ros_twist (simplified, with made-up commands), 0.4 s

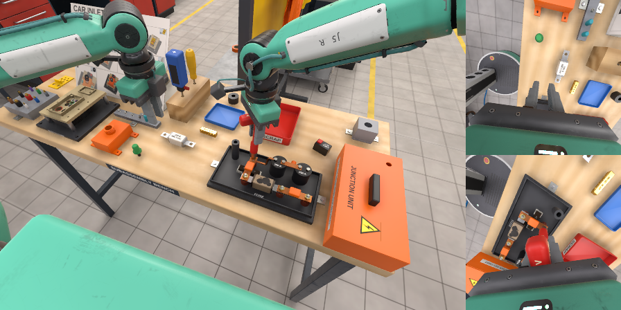R 530 102 135, 0 0 -100, 79 61 0, 21. L 483 354 169, 0 0 -100, 100 -6 0, 18. Base. Camera 128 28 546, 60 20 -77, 32 -95 0

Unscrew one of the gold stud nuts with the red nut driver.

right_twist: {linear: {x: -0.001, y: -0.002, z: -0.019}, angular: {x: -0.01, y: 0.00, z: -0.58}}
right_gripper: {position: 0.000}
left_twist: {linear: {x: 0.000, y: 0.000, z: 0.000}, angular: {x: 0.00, y: 0.00, z: 0.00}}
left_gripper: {position: 0.018}
cmd_vel: {linear: {x: 0.000, y: 0.000}, angular: {z: 0.000}}
